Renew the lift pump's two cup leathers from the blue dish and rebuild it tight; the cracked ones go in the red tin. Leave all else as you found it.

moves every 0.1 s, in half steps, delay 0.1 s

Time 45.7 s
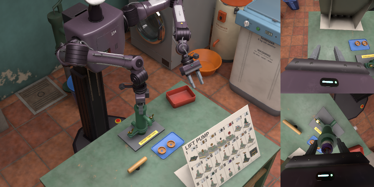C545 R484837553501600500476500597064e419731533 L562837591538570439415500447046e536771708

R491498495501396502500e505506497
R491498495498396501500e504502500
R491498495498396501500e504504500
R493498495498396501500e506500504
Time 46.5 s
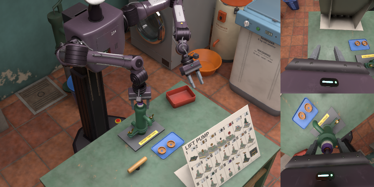C545 R484837553500600501402500483064e419731533 L562837591538570439415500447046e536771708

R495498494498482501500
hold
hold
R497500504500500500500
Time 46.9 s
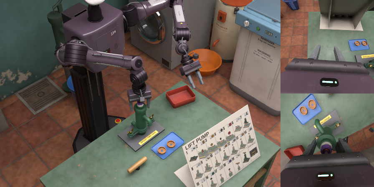C545 R483837552500600500403500475076e419730534 L562837591538570439415500447046e536771708

hold
hold
hold
hold
R497498499500532500500
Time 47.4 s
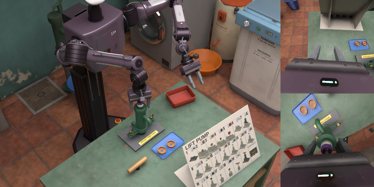C545 R483837552500600500403500474076e419730534 L562837591538570439415500447046e536771708

R497498499500564500500
R498500501499586498500
R497500499499600498500
R496498500500604500500
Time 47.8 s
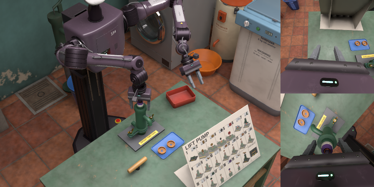C545 R483837552500600500407500536076e419735530 L562837591538570439415500447046e536771708

R497498499500604500500e503518488
R498500501500604500500
R498500501500604500500
R497498499499606498500
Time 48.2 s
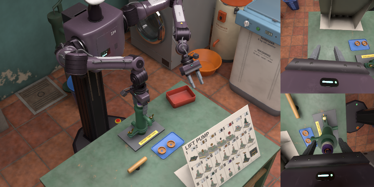C545 R483837552499600500461500592076e419739527 L562837591538570439415500447046e536771708

R496498500499606498500e500518491
R496500500500604500500
R498500501500604500500
R498500501500606500500
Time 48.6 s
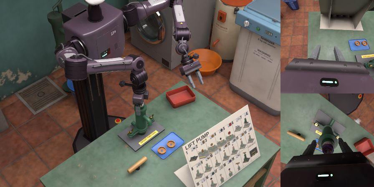C545 R483837552500600500540500592076e418744525 L562837591538570439415500447046e536771708

R496498500500606500500e504498503
R496498500500606500500
R496498502500604500500e503502501
R496500500500604500500e502494504
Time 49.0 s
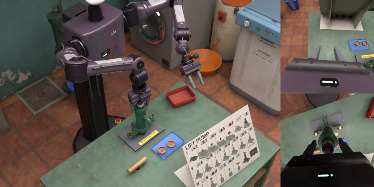C545 R483837552500600500594500534076e418744525 L562837591538570439415500447046e536771708

R497498499500604500500
R498498501500604500500e504506498
R497500499500606500500e504494505
R497500499500606500500
